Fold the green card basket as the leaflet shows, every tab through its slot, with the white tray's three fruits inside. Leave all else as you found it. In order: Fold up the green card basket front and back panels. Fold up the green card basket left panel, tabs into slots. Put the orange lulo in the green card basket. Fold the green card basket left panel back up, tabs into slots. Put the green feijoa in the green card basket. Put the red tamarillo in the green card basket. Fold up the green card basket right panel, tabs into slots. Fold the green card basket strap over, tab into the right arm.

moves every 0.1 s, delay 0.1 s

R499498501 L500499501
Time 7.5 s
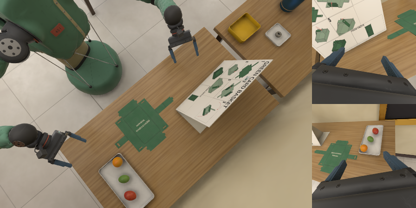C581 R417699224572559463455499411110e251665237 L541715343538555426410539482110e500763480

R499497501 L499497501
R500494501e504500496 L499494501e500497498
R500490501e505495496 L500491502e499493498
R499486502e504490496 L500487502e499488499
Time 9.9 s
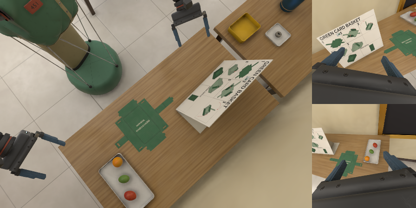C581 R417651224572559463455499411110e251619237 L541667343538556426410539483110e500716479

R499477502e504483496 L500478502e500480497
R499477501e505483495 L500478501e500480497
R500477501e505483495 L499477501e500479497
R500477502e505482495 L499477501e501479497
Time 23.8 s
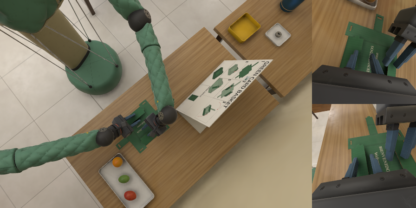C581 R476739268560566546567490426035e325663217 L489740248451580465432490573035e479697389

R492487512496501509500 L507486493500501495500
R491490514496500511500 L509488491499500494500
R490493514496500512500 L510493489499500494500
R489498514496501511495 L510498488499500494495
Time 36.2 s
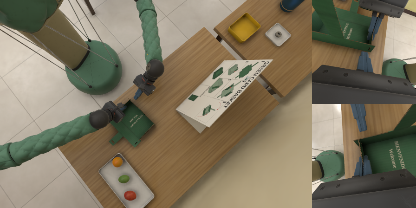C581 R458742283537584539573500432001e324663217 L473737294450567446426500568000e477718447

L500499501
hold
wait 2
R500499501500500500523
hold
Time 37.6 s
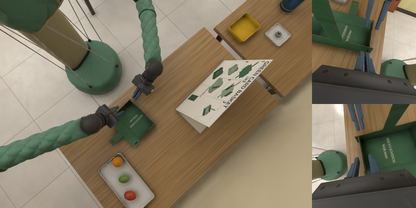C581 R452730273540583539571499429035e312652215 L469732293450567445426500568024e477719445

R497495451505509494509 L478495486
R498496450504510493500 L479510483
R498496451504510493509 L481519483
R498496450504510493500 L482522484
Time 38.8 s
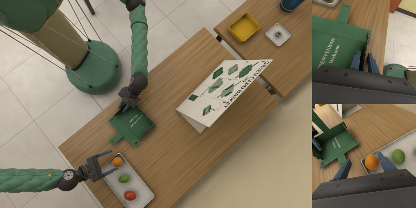C581 R450729209576559528535500406079e294647218 L453742279450567445426500568002e469723434

hold
hold
hold
hold
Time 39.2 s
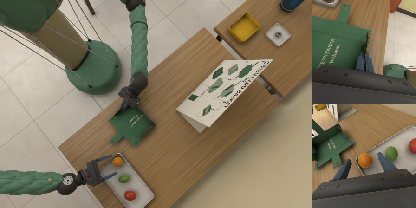C581 R450730207577557527533500406079e293647218 L453742279450567445426500568001e469723434

R506512504
R511524507
R513525507
R511516505
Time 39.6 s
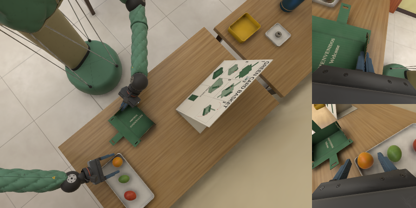C581 R453737209577557528534500406079e298654218 L453742279450567445426500568001e469723434

R506507504499500500500 L499498501
hold
R500499502
R500499501500500500460
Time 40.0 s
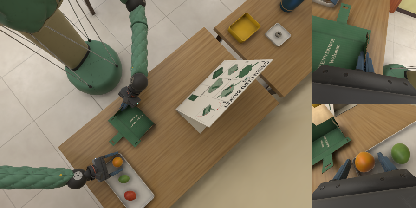C581 R455741210577558528534500406079e300656219 L453742279450567445426500568001e469723434

R500499501500500500460
R500498500499501500460
R500498501499501500460
R501501502500500500490
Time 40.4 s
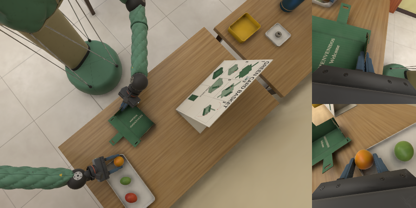C581 R455740209577558527534500406050e300656218 L453742279450567445426500568001e469723433

R501501501500500500490
R501501501499501500490
hold
hold
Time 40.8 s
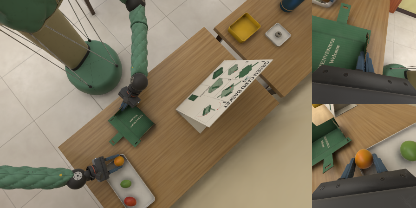C581 R455740209577557528534500406050e300656219 L453742279450567445426500568001e469723433

hold
hold
hold
R501499501
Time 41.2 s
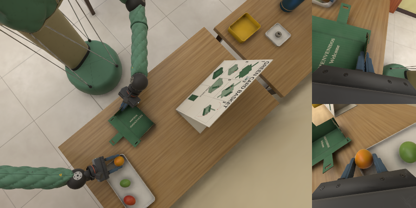C581 R455740209577558528534500406050e300656219 L453742279450567445426500568001e469723433

R501491501
R501481501500500500500
R499475502
R498475502
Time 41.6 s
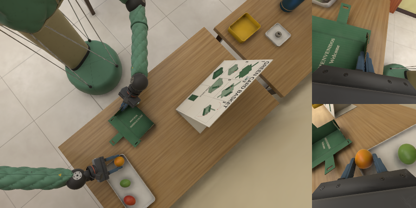C581 R456736209577558527533500406049e298652218 L453742278450567445426500568001e469723434

R499484502
hold
hold
R500498501
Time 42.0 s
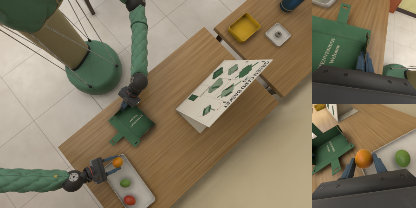C581 R455731210577558528534500406049e298650217 L453742279450567445426500568001e469723434

R501496504
R505488515499497501500
R510481528499494501500
R515484539499491501500
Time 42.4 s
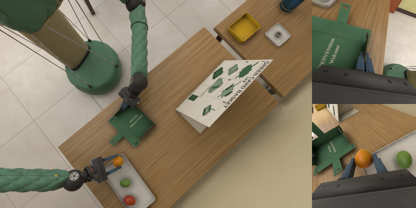C581 R457728214576558530537500407049e299649217 L453742279450567445426500568001e469723434

R518492545499490501500e523509497
R519498547499491502500
R518498547499491502500
R518499548499490501500
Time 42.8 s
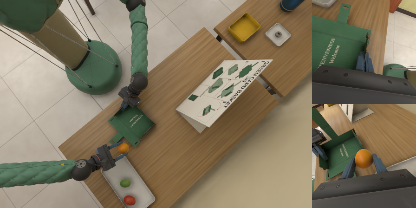C581 R465726233570561539549499413049e307652216 L453742279450567445426500568001e469723433

R518498548499490501500
R517498547499491502500
R518499548499491501500
R518505544499491501500
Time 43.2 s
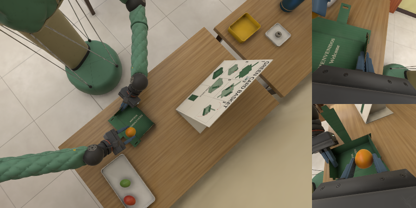C581 R472726251563562546560499420049e316656216 L453742279450567445426500568001e469723433

R517512539499491502500e535519504
R514521532499491502500e533521506
R511526524500492501500e528523508
R507522514
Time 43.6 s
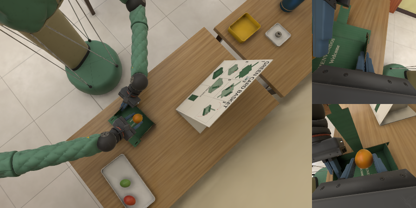C581 R480733269553565555572500430049e331666218 L453742279450567445426500568001e469723433

R503513506
R501510504499500500500
R501509503
R501504502
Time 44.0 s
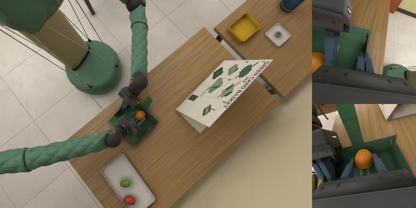C581 R481740271552565556573500432049e333669219 L453742279450567445426500568001e469723433

R500502502
hold
hold
R496500497
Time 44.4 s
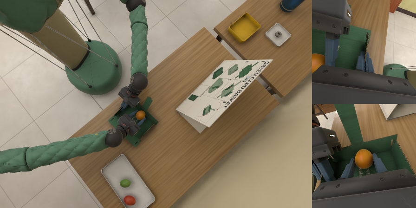C581 R482741272552564556573500432049e333669219 L453742279450567445426500568001e469723433

R492498493
R493497494
R497497499499500500512 L500498501499501500523
hold
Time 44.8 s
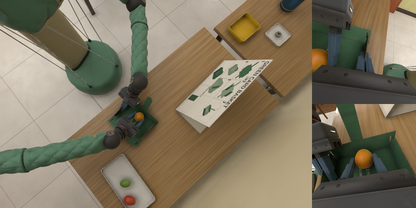C581 R479741269552565556573500432049e331668219 L453742278450567445427500568001e469723433

R500498501500500500500 L500498502500500500500
hold
L499499501
hold
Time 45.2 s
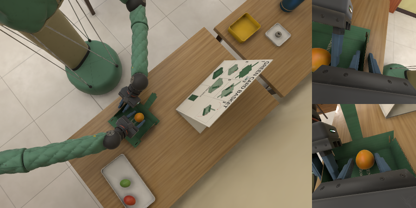C581 R479740269552565556573500432061e331668219 L453742279449567446427500568024e470723433

R499496500 L501497503
R494485495 L509486511
R488474491500500500495 L518475520e511493511
R481470492498500501500 L522469525e513491514
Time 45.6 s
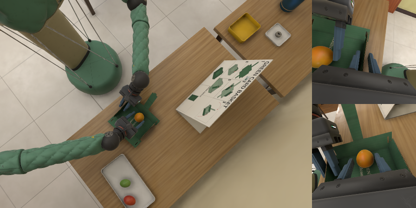C581 R477735267552565556573500432057e328665218 L458737283450567445427500568024e472722437

R475474498496500503487 L521471525500500500491
R470484507494499506500 L525480524501500499500
R466492516492499509488 L528492524503500497476
R465495520491499509500 L530504522505500496500
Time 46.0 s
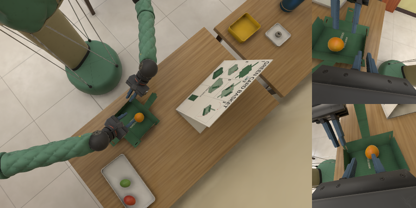C581 R464728269546574550573500432032e320655215 L468729294451569447426501568000e479717446

R466498520490500509494 L528514519506499495500
R475506520492500508500 L516522511507500494500
R487515521495499506500 L504524503506500494500
R499524520497499503500 L500516500504500496500
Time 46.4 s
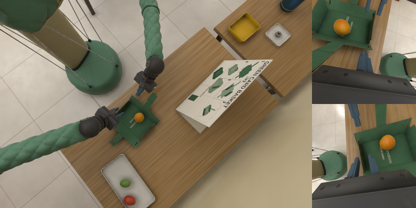C581 R453731277537584540574500432026e318653214 L476738298458578454426500567000e482714448

R509527516e522519504 L500505500
R511523513e521516504
R508517511 Le497502495
R504509507
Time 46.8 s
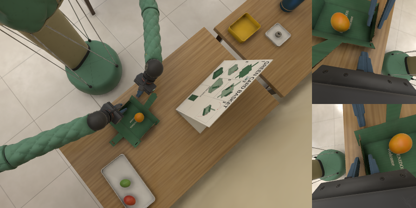C581 R457742283536584540574500433026e325659216 L476739298459579455426500567000e482714447

hold
hold
R499498501500500500474
hold
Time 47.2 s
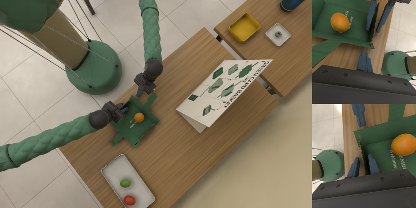C581 R458742283537584540574500433026e325660216 L476739298459579455426500568000e482714447

hold
hold
hold
hold
hold
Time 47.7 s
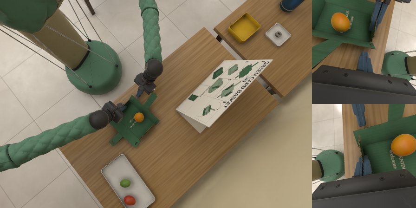C581 R458742283536584540574500433001e325660216 L476739298459579455426500567000e482714447

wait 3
L494499496
L489499492501499499500
L491498493502499498500
L494496495
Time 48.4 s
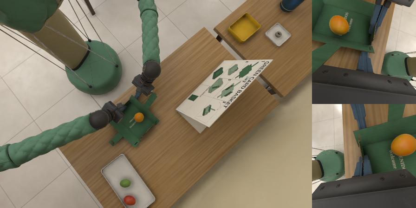C581 R458742283536584540574500433001e325660216 L473739295460580456426500567000e481714444

L495494496496500503500
L494494495492500507500
L494495495491500508500
R500499502 L494496495491500508500
